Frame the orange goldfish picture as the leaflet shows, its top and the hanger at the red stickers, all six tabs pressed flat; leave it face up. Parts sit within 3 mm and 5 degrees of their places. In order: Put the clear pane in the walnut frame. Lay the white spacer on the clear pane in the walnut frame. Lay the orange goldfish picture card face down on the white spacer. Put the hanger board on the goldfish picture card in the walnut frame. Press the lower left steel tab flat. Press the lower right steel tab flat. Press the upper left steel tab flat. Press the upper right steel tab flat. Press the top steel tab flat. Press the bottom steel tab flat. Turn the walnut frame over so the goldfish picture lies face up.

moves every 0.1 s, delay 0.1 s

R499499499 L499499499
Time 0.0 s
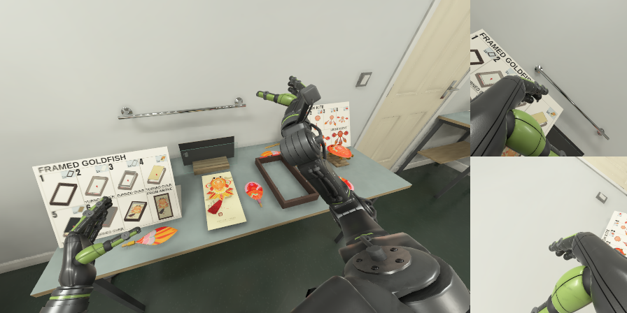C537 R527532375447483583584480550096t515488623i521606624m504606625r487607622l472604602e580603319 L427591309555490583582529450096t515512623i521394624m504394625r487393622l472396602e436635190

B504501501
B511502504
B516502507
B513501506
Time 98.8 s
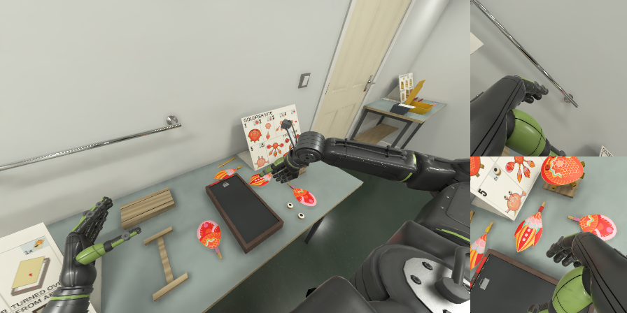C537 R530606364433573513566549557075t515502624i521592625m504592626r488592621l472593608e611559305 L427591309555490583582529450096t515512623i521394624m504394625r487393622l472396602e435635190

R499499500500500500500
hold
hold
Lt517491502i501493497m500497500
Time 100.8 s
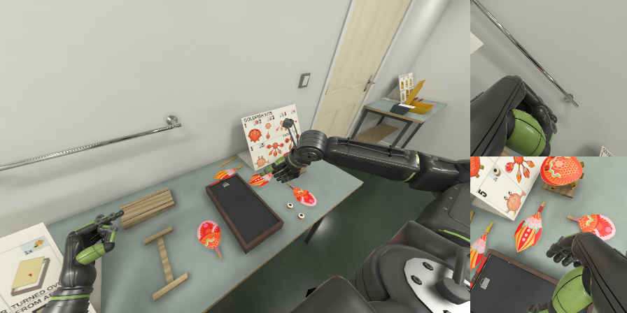C537 R530606363433573513565550557075t515502624i521592625m504592626r488592621l472593608e612559305 L427591309555490583582529450000t524453582i517449625m506457577r490461569l476461562e435635190

Rt544532495i502526491m500514500r499509499l499503499 Lt498502499i500501500
Rt556558479i504538483m500539493r498528494l495512494
Rt540576460i504535480m500548485r496538487l491519488
Rt499577453i504527480m501540481r496540479l490523483 Li500501500
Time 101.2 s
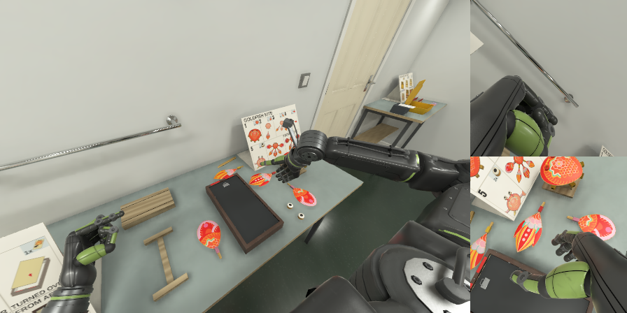C537 R530606363433573513565550557066t566540615i524623614m504618624r486610619l470600605e612559305 L427591309555490583582529450000t521456581i517451625m506457574r490460566l478462560e435635190

Rt485550467i502514488m501521486r497526482l492521481
Rt481524485i501505495m501510491r499509493l496509491
Rt493502501i497490510m500498502r500499501l498503496
Rt496487510i491461526m499456519r500478514l500493506
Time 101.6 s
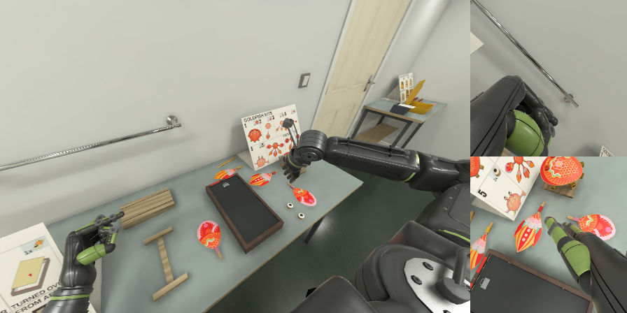C537 R530606363433573513565550557028t559603574i526641600m505649606r483641601l462619590e612559305 L427591309555490583582529450000t521456580i517453624m506457574r490460566l478462560e435635190

Rt491472514i491429527m500409504r503428513l505460514 Lt500499500
Rt479460509i494422516m502404467r506405478l513429495
Rt468455497i499442501m502438454r507424453l515431468
Rt475468494i501471496m502480467r504467453l506459457
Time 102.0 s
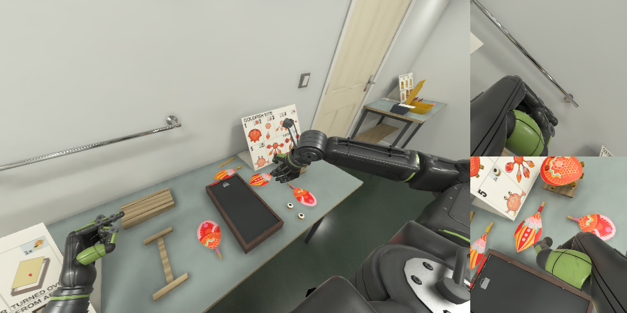C537 R530606363433573513565550557000t543572588i516567629m505551599r488555603l473562601e612559305 L427591309555491583582529450000t521456580i517453624m506457574r490460566l478462560e435635190

Rt485482494i501489497m501497490l505490469
Rt493493498m500499494r500500492
Rt496498498m500500495l501500495
Rm500500496l501500498 B498495500
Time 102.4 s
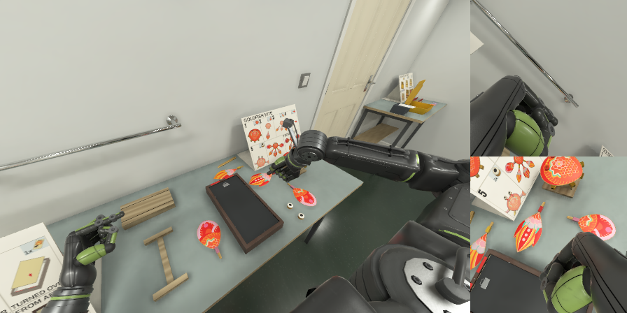C537 R530606363433573513565550557000t523546582i517548625m506543577r490540567l477539561e612559305 L427591309555491583582529450000t521456580i517453624m506457574r490460566l478462560e435635190

Rt498498498 B494487501
Rt498499499 B490477502
B487468503
B483459503
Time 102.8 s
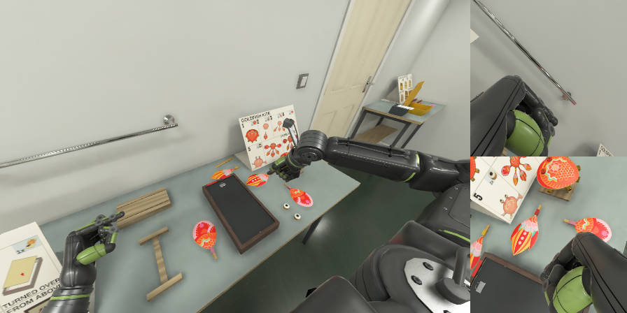C537 R531605364433573513566549557000t522544580i518548624m506543575r490540566l478539559e613559305 L427591309555490583582528450000t521456580i517453624m506457574r490460566l478462560e437635190

B480452504
B478447505
B476444505
B475441505
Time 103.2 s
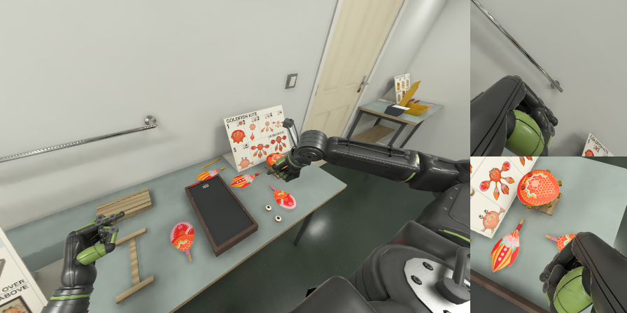C537 R530606364433573513566550557000t521544580i518548624m506543575r490540566l478539559e609559304 L427591309555490583581529450000t521456580i517453624m506457574r490460566l478462560e432635190

B474439505
B475439505
B476442505
B477446505
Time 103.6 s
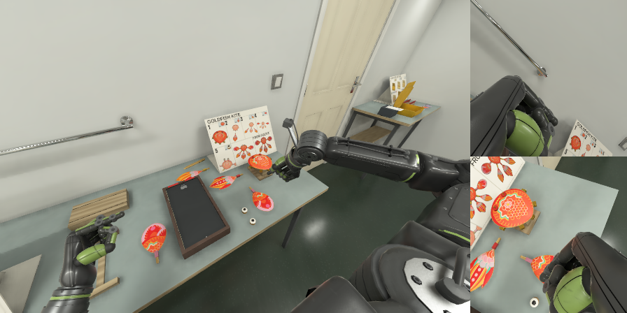C537 R530606364433573513565550557000t521544580i518548624m506543575r490540566l478539559e608559304 L427591309555491583581529450000t521456580i517453624m506457574r490460566l478462560e431635190

B479452504
B482458503
B486465503
B489473502
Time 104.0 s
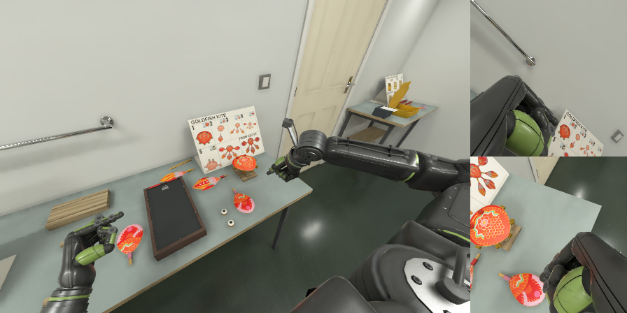C537 R529605363433573513565550557000t521544580i518548624m506543575r490540566l478539559e610559305 L426591308555490583582529450000t521456580i517453624m506457574r490460566l478462560e434635190

B493483501
hold
hold
hold
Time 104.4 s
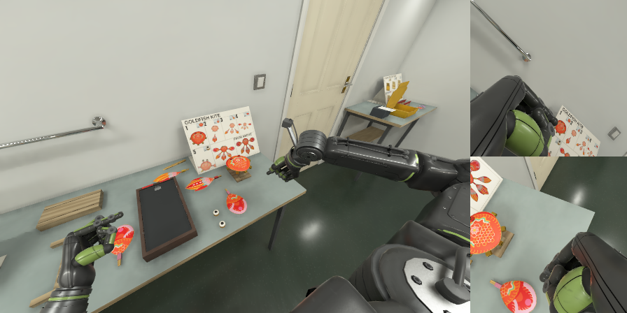C537 R529605363433573513565550557000t521544580i518548624m506543575r490540566l478539559e610559305 L426591308555490583582529450000t521456580i517453624m506457574r490460566l478462560e433635189

hold
hold
hold
hold
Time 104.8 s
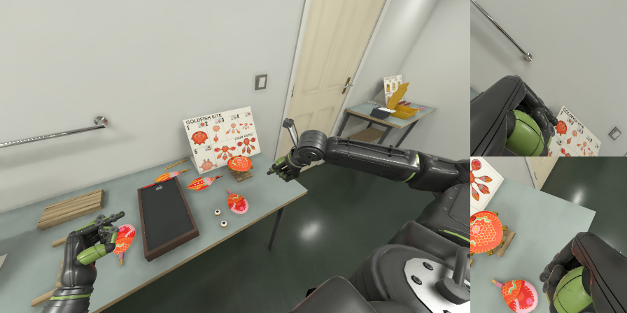C537 R530606364433573513565550557000t521544580i518548624m506543575r490540566l478539559e612559305 L427591309555491583582529450000t521456580i517453624m506457574r490460566l478462560e435635190

hold
hold
R495500499502498499500 L498501501499500502500
R491500498503496499500 L497503502497500505500
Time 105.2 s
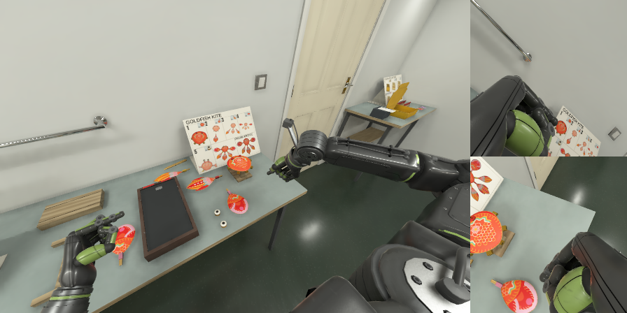C537 R530606363433573513565550557000t521544580i518548624m506543575r490540566l478539559e612559305 L427591309555490583582529450000t521456580i517453624m506457574r490460566l478462560e435635190

R484502497506492498500 L495506504495500508500
R478503496508489497500 L494510505493501511500
R475504495510487496500 L493513506491501514500
R473505495511486496500 L492514506491501515500
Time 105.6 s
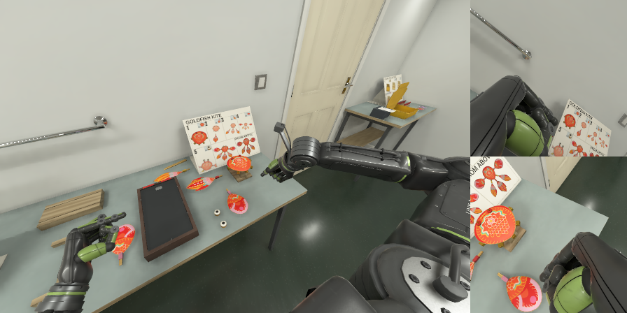C537 R523607362434574511559541570000t521544580i518548624m506543575r490540566l478539559e610560308 L425595311556506583577535446000t521456580i517453624m506457574r490460566l478462560e430634191

R473505494511486496500 L493515507491501515500
R473506494510486496500 L493516507491501515500
R472506494511486497500 L493518507491501515500
R472507494511486497500 L493518507491501515500
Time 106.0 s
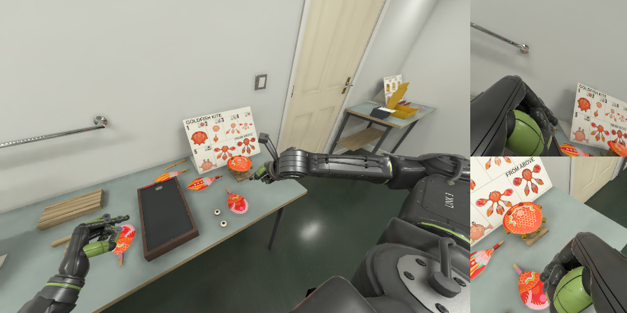C537 R511610360436576510544526586000t521544580i518548624m506543575r490540566l478539559e606562313 L422603314553529580567544440000t521456580i517453624m506457574r490460566l478462560e422632192

R473508494511486496500 L493519507490500515500
R473509494511486496500 L494520507490500516500
R473508494511486496500 L494521507491501515500
R473508494511486496500e485507514 L494523507491501515500
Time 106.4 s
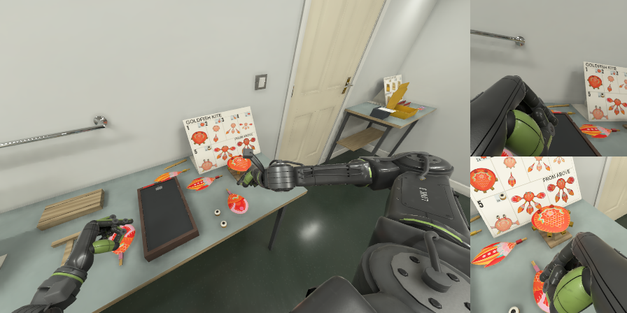C537 R500614357438578509525509596000t521544580i518548624m506543575r490540566l478539559e600565320 L419612317544551573555549433000t521456580i517453624m506457574r490460566l478462560e416630195

R473510494510486497500e482505514 L494523507491501515500
R473510494511486497500e482508513 L495525507491501515500
R474510493511486496500 L495525507491501515500
R474511493511487496500 L495526507491500515500
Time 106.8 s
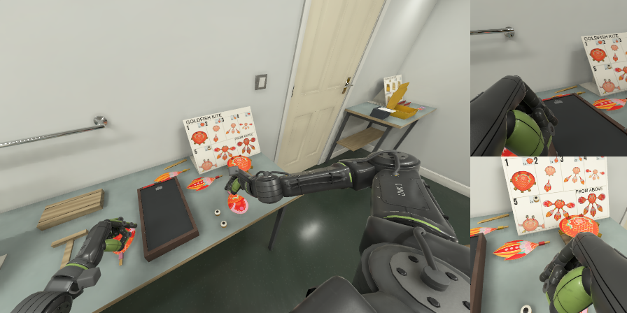C537 R490618355440580509507494600000t521544580i518548624m506543575r490540566l478539559e592568326 L417623319534567566545550426000t521456580i517453624m506457574r490460566l478462560e411629198

R473511494511487497500 L495526507491500515500
R473512494510486497500 L496524506492501513500
R474512494511486496500 L497518504494501510500
R474513493511486496500 L498513502496500507500
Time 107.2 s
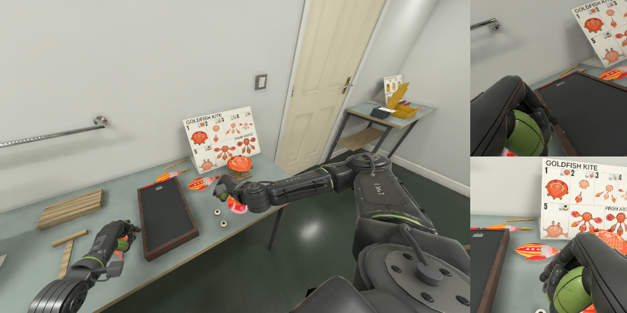C537 R477624352443582510483477596000t521544580i518548624m506543575r490540566l478539559e584573330 L414636322517582554532547418000t521456580i517453624m506457574r490460566l478462560e410629203

R473513493511486496500e479508509 L499505501
R474514493511486496500e480508508
R474514493511486497500e479509507
R474515493510486497500
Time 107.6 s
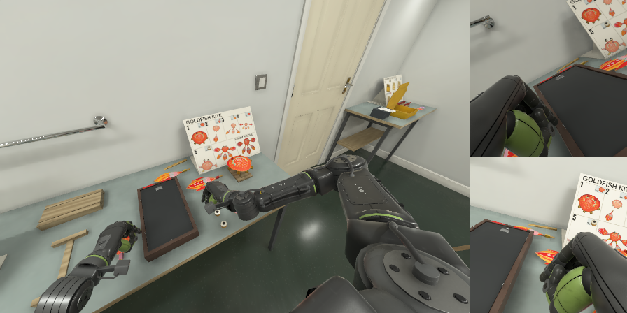C537 R467630350446583512465465587000t521544580i518548624m506543575r490540566l478539559e575578334 L413638323514584552530547417000t521456580i517453624m506457574r490460566l478462560e411629204

R475514494510487497500
R478514494509488496500
R483510495507491497500
R489506496505494499500
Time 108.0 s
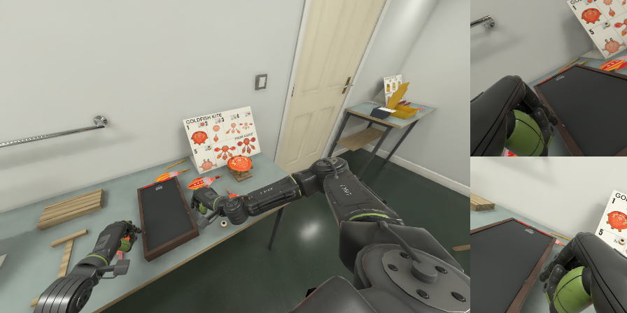C537 R456637347448584513445455570000t521544580i518548624m506543575r490540566l478539559e567582336 L413638323514584553530547417000t521456580i517453624m506457574r490460566l478462560e411629204

R495502498
R499500499
R500498500500500500500
hold
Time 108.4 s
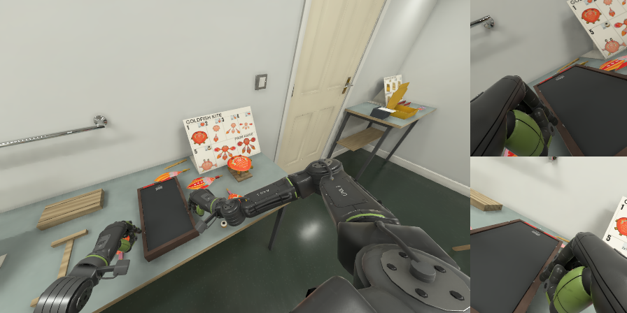C537 R454638346448584514442453567000t521544580i518548624m506543575r490540566l478539559e564583336 L413638323514584553530547417000t521456580i517453624m506457574r490460566l478462560e411629204

hold
R501499499
hold
R502499499 L501499499
hold
L501498499
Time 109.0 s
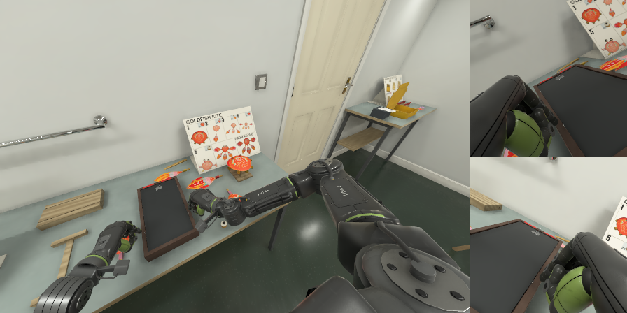C537 R454638347448584514442453567000t521544580i518548624m506543575r490540566l478539559e564583336 L413638323514584553530547417000t521456580i517453624m506457574r490460566l478462560e411629204

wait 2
L500499499
R501500498 L501500499
R501502496 L501503498
R500504495 L502506498
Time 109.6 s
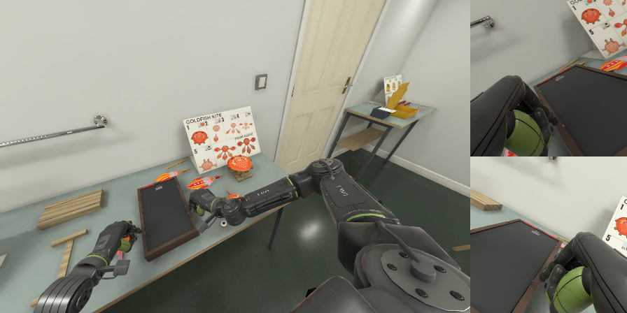C537 R454638346448584514442453567000t521544580i518548624m506543575r490540566l478539559e565583336 L414638323514584553530547417000t521456580i517453624m506457574r490460566l478462560e411629204

R500506495 L502508498
R500507496e498504499 L502507499
R500506498e498503499 L501506499
R500503499501499501500i500498500e499501500 L500503499
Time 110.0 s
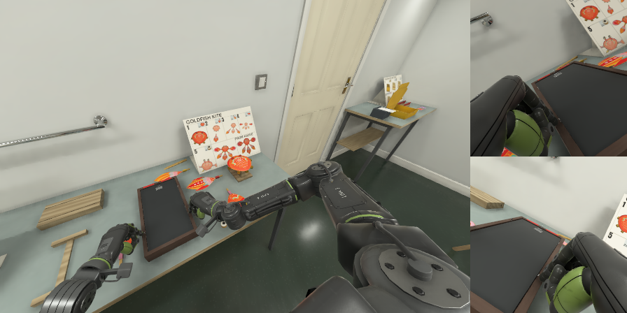C537 R454641345448584514442453567000t521544580i518548624m506543575r490540566l478539559e564585336 L414641322514584553530547417000t521456580i517453624m506457574r490460566l478462560e412630203

R501503499e500501500 L500502499
Ri500499500e500501500 Li500499500
Ri499500500
hold
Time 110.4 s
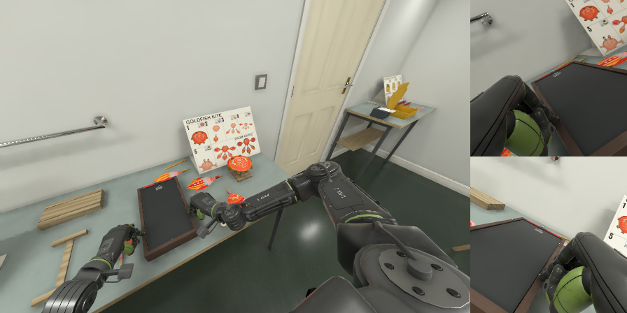C537 R454641345446583514442452566000t521544580i517547624m506543575r490540566l478539559e564585336 L414642322514584553530547417000t521456580i517453624m506457574r490460566l478462560e412630203

R501502500 Li499498501
R501500500 Li500499501
R500499501 Li499497501
R500497501
R499496500 Li500499500
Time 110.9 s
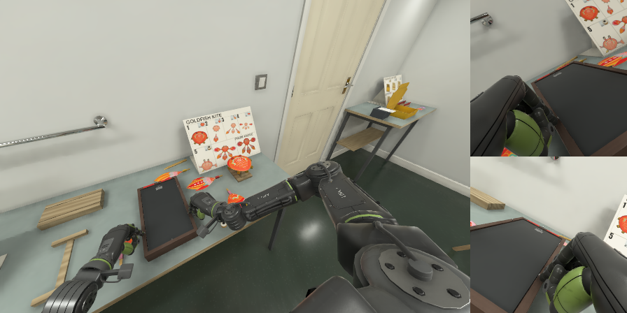C537 R454641345447584514442452566000t521544580i517548625m506543575r490540566l478539559e564585336 L414642322514584553530547417000t521456580i517452625m506457574r490460566l478462560e412630203

R498497499 Li500499500
R497499498
R496499498 Li499497501
R496499497 Li499496501
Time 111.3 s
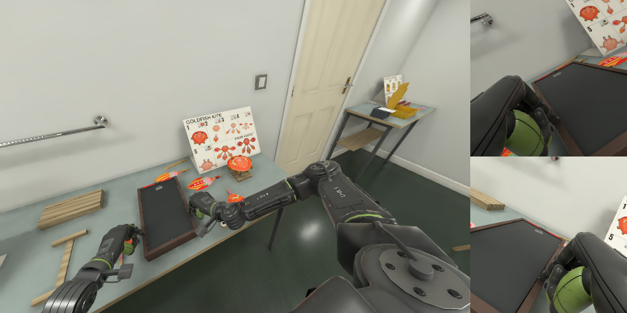C537 R453640345447584514442452566000t521544580i517547624m506543575r490540566l478539559e563585336 L414642322514584553530547417000t521455580i517451625m506457574r490460566l478462560e412630203

R495500496i500501500 Li499497501
R495501496
R495501496 L500501499500501500500
R496502496
